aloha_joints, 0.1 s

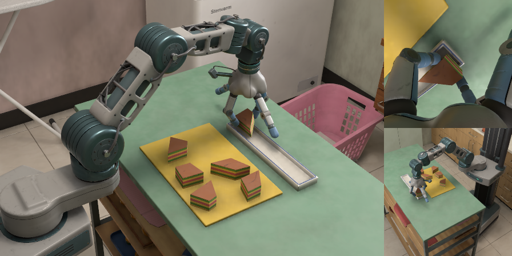R joints 13 -6 40 67 0 72 4, 700 -96 43, 0 0 -100, 98 -19 0, 47, tips 0 -32 158, 129 0 134, 0 34 158, -128 0 134. Torso joints 530. Base. Camera -356 -944 982, 57 57 -59, 71 -70 1
[0.231, -0.108, 0.706, 1.175, -0.006, 1.256, 0.072, 0.29, 0.000, -0.032, 0.158, 0.129, 0.000, 0.134, 0.000, 0.034, 0.158, -0.128, 0.000, 0.134, 0.530, 0.000, 0.000, 0.000]

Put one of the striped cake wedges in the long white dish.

[0.230, -0.108, 0.698, 1.179, -0.007, 1.261, 0.073, 0.19, 0.000, -0.030, 0.156, 0.129, 0.000, 0.133, 0.000, 0.026, 0.154, -0.129, 0.000, 0.133, 0.530, 0.000, 0.000, 0.000]
